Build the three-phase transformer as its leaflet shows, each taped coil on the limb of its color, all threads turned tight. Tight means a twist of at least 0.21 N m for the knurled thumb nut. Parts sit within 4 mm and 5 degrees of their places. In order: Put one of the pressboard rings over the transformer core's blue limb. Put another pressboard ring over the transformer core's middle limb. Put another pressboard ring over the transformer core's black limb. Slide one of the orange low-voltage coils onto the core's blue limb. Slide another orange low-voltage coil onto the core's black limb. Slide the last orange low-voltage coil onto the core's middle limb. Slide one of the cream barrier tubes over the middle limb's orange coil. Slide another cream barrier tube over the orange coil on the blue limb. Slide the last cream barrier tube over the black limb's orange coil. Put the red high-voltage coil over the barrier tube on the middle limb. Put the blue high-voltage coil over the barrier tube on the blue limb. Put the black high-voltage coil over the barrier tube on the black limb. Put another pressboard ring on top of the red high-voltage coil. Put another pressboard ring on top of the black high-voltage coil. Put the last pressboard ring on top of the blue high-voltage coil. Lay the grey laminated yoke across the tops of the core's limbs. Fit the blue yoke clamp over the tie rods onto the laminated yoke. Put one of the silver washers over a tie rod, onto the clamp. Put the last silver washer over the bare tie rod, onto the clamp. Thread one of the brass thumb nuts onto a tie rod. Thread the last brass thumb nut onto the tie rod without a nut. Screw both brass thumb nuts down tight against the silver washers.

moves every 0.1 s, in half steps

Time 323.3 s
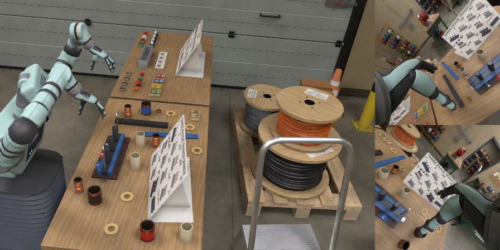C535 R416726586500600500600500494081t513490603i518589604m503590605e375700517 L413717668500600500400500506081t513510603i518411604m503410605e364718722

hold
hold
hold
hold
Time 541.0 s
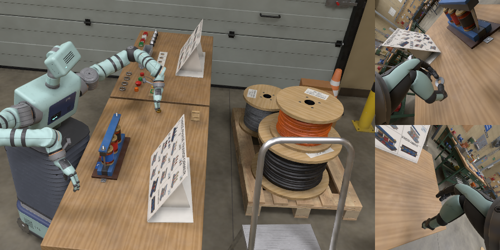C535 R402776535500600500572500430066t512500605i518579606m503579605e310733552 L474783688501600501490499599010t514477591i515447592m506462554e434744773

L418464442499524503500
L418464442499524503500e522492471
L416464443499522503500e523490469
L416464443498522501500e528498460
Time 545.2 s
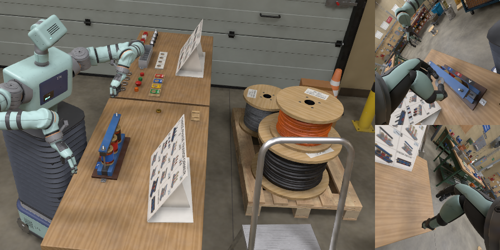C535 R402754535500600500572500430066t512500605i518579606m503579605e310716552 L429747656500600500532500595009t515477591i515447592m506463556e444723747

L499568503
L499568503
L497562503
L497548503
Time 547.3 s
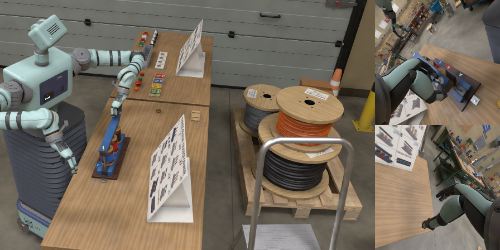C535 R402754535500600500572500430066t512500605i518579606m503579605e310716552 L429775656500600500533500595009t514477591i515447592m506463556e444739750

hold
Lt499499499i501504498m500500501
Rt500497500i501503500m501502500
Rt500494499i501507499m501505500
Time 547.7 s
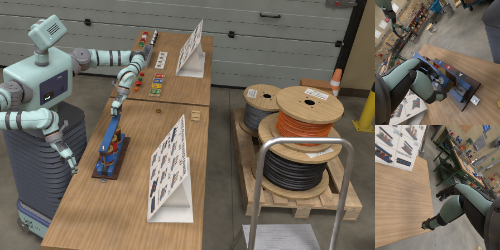C535 R402754535500600500572500430070t512498605i518581606m503580605e310716552 L429775656500600500532500595009t514477591i515447592m506463557e444739750

Rt500491499i502509499m502509500
Rt500492499i502507499m502509500
hold
Ri500501500
hold
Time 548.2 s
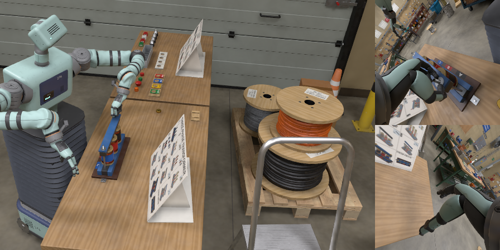C535 R402754535500600500572500430081t512490603i520589604m505590605e310716552 L429775656500600500532500595009t514477591i515447592m506463557e444739750

hold
R501498527499494498500t500510501i500495501m500495500 L499496503t500499500i500502499
R504500554499488498500t500515501i500490501m500489500 Lt500499500i500501500
R507502574500482500500t500515501i500489500m500489500 L499496503t500501500i500499500
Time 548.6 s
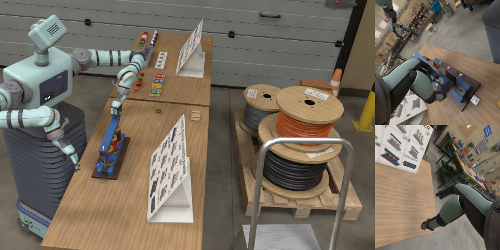C535 R403755543501600500576499435067t512501605i520580607m505582605e310716552 L429775656500600500532500595009t514477591i515447592m506463557e444739750

R511502590500478500500t500512500m500489500 L499492503t500502500i500498500
R512502600500476500500t500506500i500492499m500488500 L501476508t500503500i500497500
R514504603500476500500t500506500i500491500m500489500 L502460518t500504500i500497500
R512504606501476502500t500505500i500498500m500500499 L508462533t499507500i499491499m500500502
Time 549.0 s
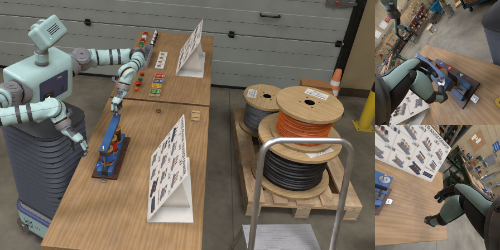C535 R405756562501600499585499448048t512509605i520570605m505569606e313716552 L429770658500600500532500595014t514480591i515443593m506463557e443736751

R512504606501474502500t500501500i500499500m500498500 L516470550t500504500m500500503
R512504606502474499500i500499500 L522484568i499495500m500500504
R514504605502474499500t500504500i500496500m500495500 L528494585i499499500
R514504605502474499500t500499500i501500500m500499500 L531498593501500502500i500501500
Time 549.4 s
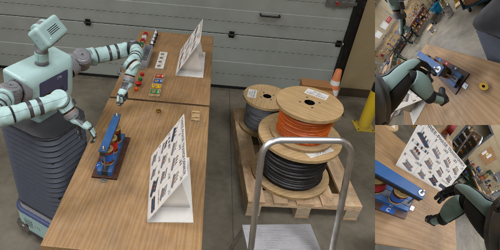C535 R409758588501600499595499468042t513513605i520568605m505567605e323716553 L435766675500600500532500595022t513484591i513437592m506463561e437731766

R512504604502474499500t500504500i500498500m500498500 L531500593m500500501
R512506604503476501500t500499500i500499500m500500499 L528500585
R512504604500474500500m500500499 L524500574
R513504602500474500500m500501500 L521500558
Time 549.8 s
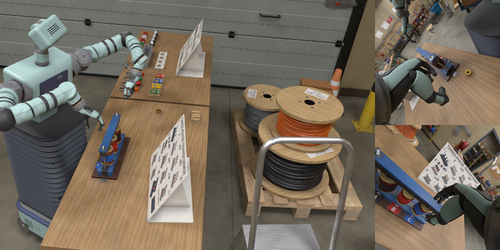C535 R412760611500600499599500487042t512513605i520567605m505566605e338717556 L441767693500600499532501595021t514484591i514437591m506463562e425725781

R513504602502476499500 L512498540
R511506602502476499500 L506498521
R511506602502474499500
R511504602502474499500
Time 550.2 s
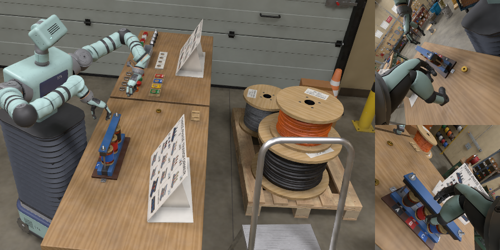C535 R415761635500600499600500506043t512512605i520567605m505567605e356717565 L443767697500600500532500595021t514484591i514437591m506463562e421722783

R511504602502474499500
R511506602502474499500
R512510598502476499500
R509522586502480499500
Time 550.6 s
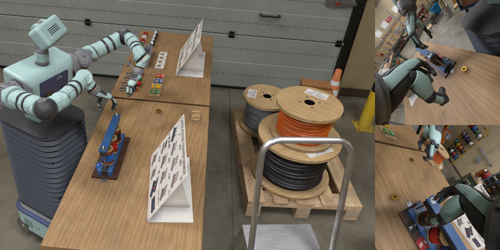C535 R418764657500600499597500525043t512512605i520567605m505567605e371718578 L443767697500600500532500595021t514484591i514437591m506463562e421722783

R507538574501482497500
R506562559501484497500e538552540
R505580549502486499500e531568534
R505588543502488499500e525570534 L497496499
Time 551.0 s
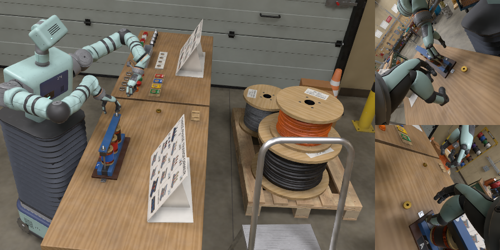C535 R419777670500600499594500535043t512512605i520567605m505567605e380727589 L443767697500600500532500595021t514484591i514437591m506463562e422722783

R505590543501490497500e518568534
R503584539502490499500e514564533
R503572533502492499500e510556528
R502556523501494497500e506546521
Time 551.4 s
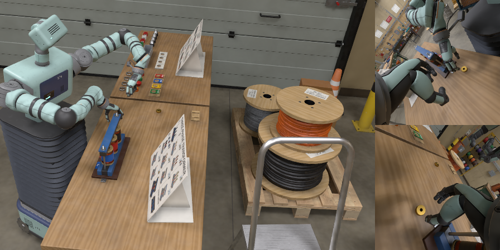C535 R420797680500600500590500543043t512512605i520567605m505567605e384740596 L443767697500600500532500595021t514484591i514437591m506463562e422722783

R501538515499496498500
R498518507
R498504501
R497498499502500499500
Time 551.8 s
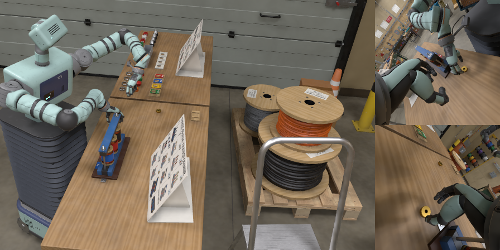C535 R421801681500600500590500544043t512512605i520567605m505567605e384744599 L443767697500600500532500595021t514484591i514437591m506463562e422722783

hold
hold
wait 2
R499496496 L495496498
hold
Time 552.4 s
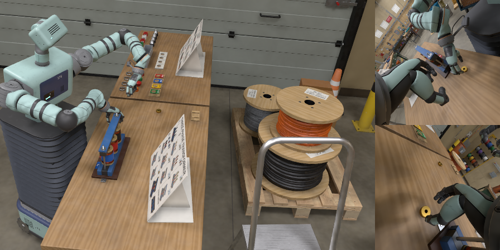C535 R421801681500600500590500544043t512512605i520567605m505567605e384744598 L443767697500600500532500595021t514484591i514437591m506463562e422722783

hold
hold
R497510499
R497524499
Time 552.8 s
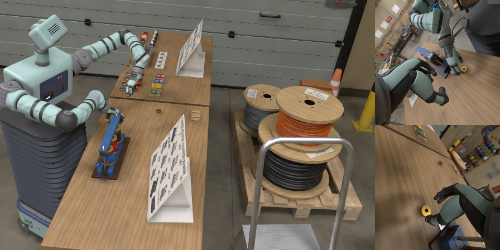C535 R421802681500600500590500544043t512512605i520567605m505567605e384745598 L442767697500600500532500595021t514484591i514437591m506463562e422722783

R497530499
R497530499
R497526499
R498516501
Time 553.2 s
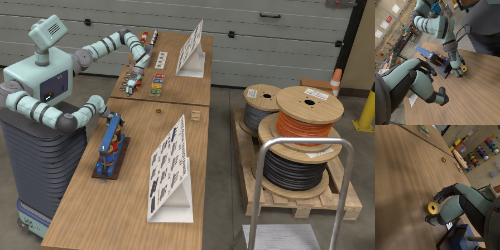C535 R421810681500600500590500544043t512512605i520567605m505567605e383750599 L442767696500600500532500595021t514484591i514437591m506463562e422722783

R498506501
R496500499
hold
hold
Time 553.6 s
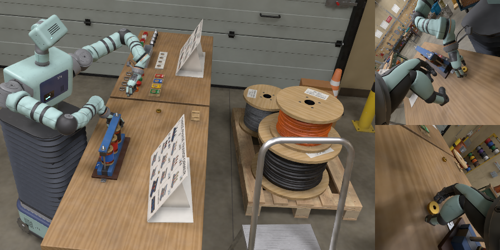C535 R421811681500600500590500544043t512512605i520567605m505567605e383750599 L442767697500600500532500595021t514484591i514437591m506463562e422722783

Rt500503500i500497500m500497500 L496480499
Rt500508500i500492500m500492500 L496464501
Rt500512500i500488500m500488500 L497462499
Rt500512500i500488500m500488500 L497468499
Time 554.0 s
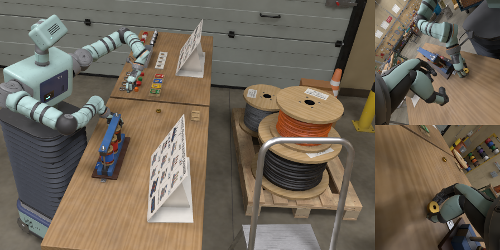C535 R421811681500600500590500544026t512520605i520558606m505558605e383750599 L442761697500600500532500595021t514484591i514437591m506463562e421720783

Rt500502500i500499500m500499500 L496480499
Rt501505498i499499499m500500499
Rt501509497i499498498m500499498
hold
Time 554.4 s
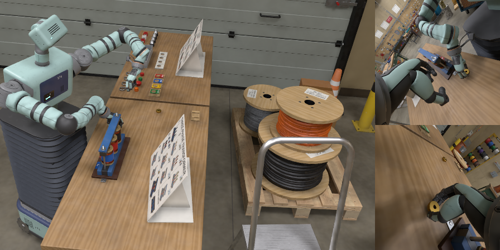C535 R421811681500600500590500544025t513521604i520558605m505558605e383750599 L442759697500600500532500595021t514484591i514437591m506463562e421720783

Rt501509498i500493499m500494499
R497494499
R498474501i499493499
R498454501
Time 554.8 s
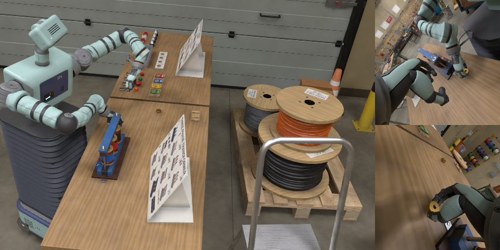C535 R421807681500600500590500544024t513521604i520557606m506557605e383749599 L442759697500600500532500595021t514484591i514437591m506463562e421720783

R498452501e503476497
R497458499e501482497
R497474499
hold
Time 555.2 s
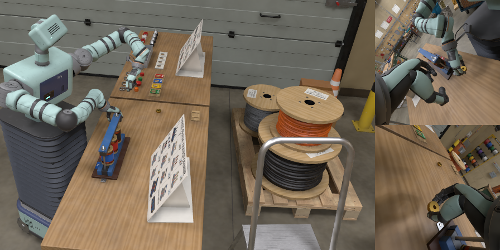C535 R421801681500600500590500544024t513521604i520557606m506557605e384744598 L442759697500600500532500595021t514484591i514437591m506463562e421720783

hold
hold
Re506472506
Re510444511
Re510434517
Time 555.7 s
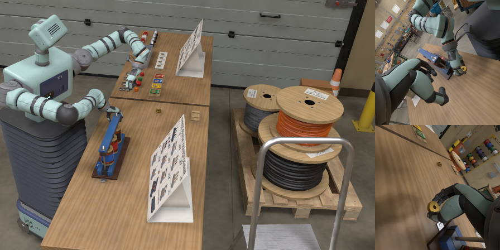C535 R421801681500600500590499544024t513521604i520557606m506557605e385738599 L442759697500600500532500595021t514484591i514437591m506463562e421720783

Re509438518
Re505462513
hold
hold
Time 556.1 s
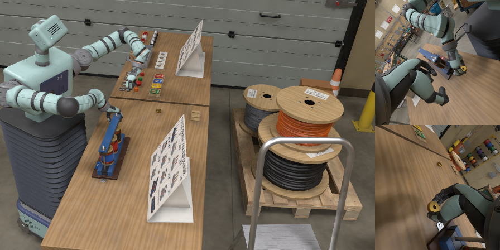C535 R421801681500600500590499544024t513521604i520557606m506557605e386729602 L442759697500600500532500595021t514484591i514437591m506463562e421720783

R497494497
R497476491500508500500
R498454484500516500500
R498436475500524500500
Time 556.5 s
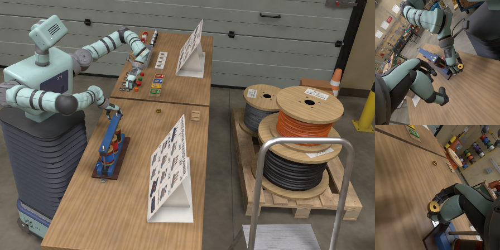C535 R421794678500600500593500536024t513521604i520557606m506557605e385725601 L442759697500600500532500595021t514484591i514437591m506463562e421720783

R497422469498530501500
R498414465498534501500
R498410465500536500500
R498416465500536500500
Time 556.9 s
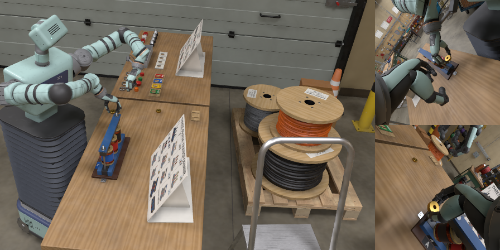C535 R421776671500600500599500511024t513521604i520557606m506557605e381711598 L442759697500600500532500595021t514484591i514437591m506463562e421720783

R498426465498536501500
R500442464498536501500
R499456462500536500500
R499470462500536500500
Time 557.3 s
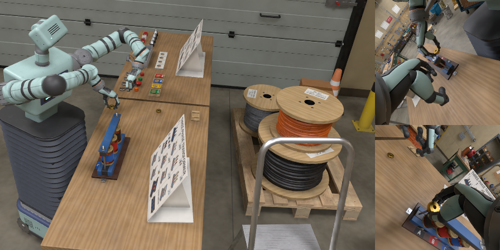C535 R421765664500600500599500487024t513521604i520557606m506557605e377701597 L442759697500600500532500595021t514484591i514437591m506463562e421720783

R499482462498536501500
R497490463498536501500e498496501
R497492463500536500500e497496497
R499494462500536500500e496492501
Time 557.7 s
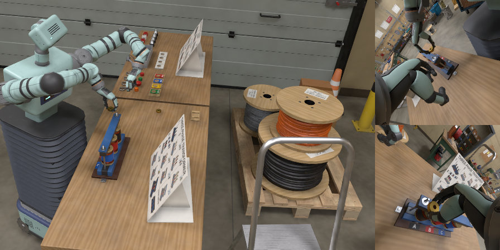C535 R422763654500600501590500457024t513521604i520557606m506557605e375698597 L442759697500600500532500595021t514484591i514437591m506463562e421720783

R498496465498536501500
R498496465498536501500
R498496465499536498500
R497496463499536498500
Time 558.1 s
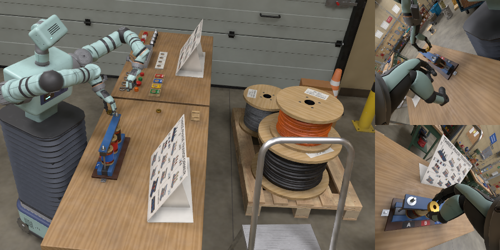C535 R422763647500600500577500436024t513521604i520557606m506557605e374696597 L442759697500600500532500595021t514484591i514437591m506463562e421720783

R497496463500536500500
R497496463498536501500
R500496464498534501500
R500496464500534500500
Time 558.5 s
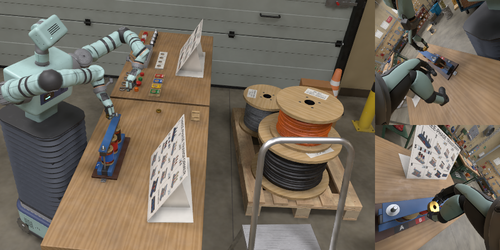C535 R422763638500600500554500416024t513521604i520557606m506557605e374695597 L442759697500600500532500595021t514484591i514437591m506463562e421720783

R497496463500536500500
R497496463500536500500
R498494465500536500500
R498496465498536501500e503508497
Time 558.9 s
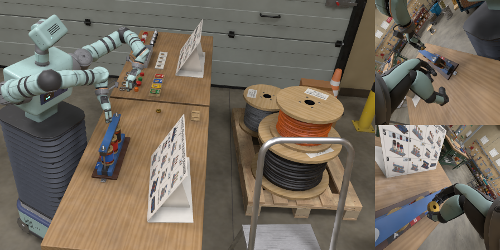C535 R423762630500600501528501404024t513521604i520557606m506557605e373695596 L442759697500600500532500595021t514484591i514437591m506463562e421720783

R498496465497534499500
R499496462499534498500
R497496463500536500500
R497496463500536500500
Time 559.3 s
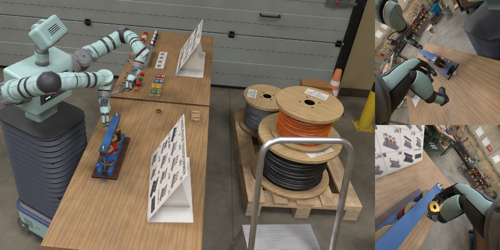C535 R423762623500600500504500400024t513521604i520557606m506557605e373696595 L442759697500600500532500595021t514484591i514437591m506463562e421720783

R498496465500536500500
R498496465498536501500
R498496465498534501500
R497496463500534500500
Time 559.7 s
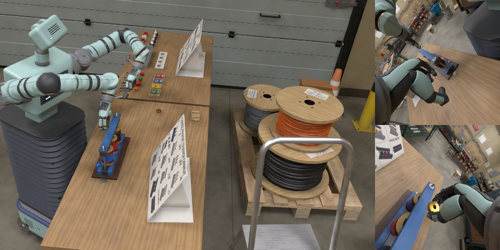C535 R423762615499600500476500403024t513521604i520557606m506557605e373697594 L442759697500600500532500595021t514484591i514437591m506463562e421720783

R497496463500536500500
R497496463499536498500
R498496465499534498500
R498496465498534501500
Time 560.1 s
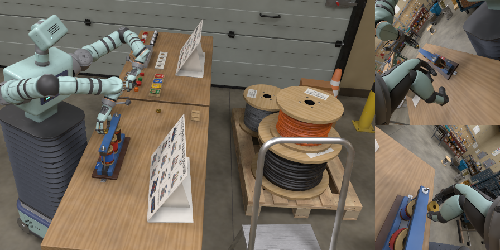C535 R423762606500600500448500415024t513521604i520557606m506557605e373698592 L442759697500600500532500595021t514484591i514437591m506463562e421720783

R497496463498536501500
R497496463499536498500
R497496463499534498500
R497496463500534500500e506518494
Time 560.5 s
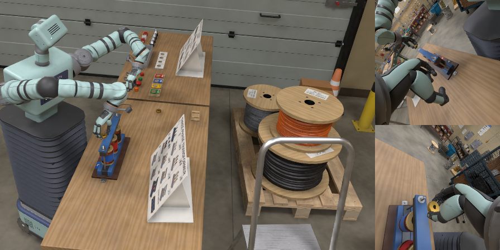C535 R424761597500600500426500432024t513521604i520557606m506557605e373700591 L442759697500600500532500595021t514484591i514437591m506463562e421720783

R498496465500534500500
R499496468500532500500t500509498m500495497
R499496473500528500500
R496496478497522499500
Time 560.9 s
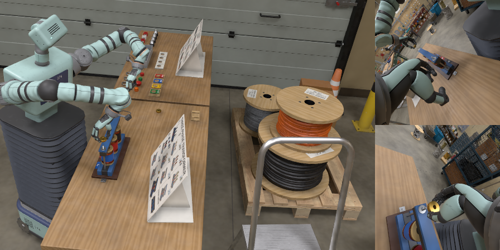C535 R424761591500600500413500451024t512521604i520557605m506557604e374703590 L442759697500600500532500595021t514484591i514437591m506463562e421720783

R497496484497514499500
R495496491500506500500
R495498498
hold
hold
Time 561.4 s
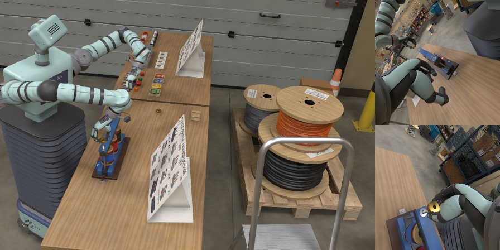C535 R424761589500600500410500455024t512521604i520557605m506557604e374703590 L442759697500600500532500595021t514484591i514437591m506463562e421719783

hold
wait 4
R496510499
R496522501
R498520501
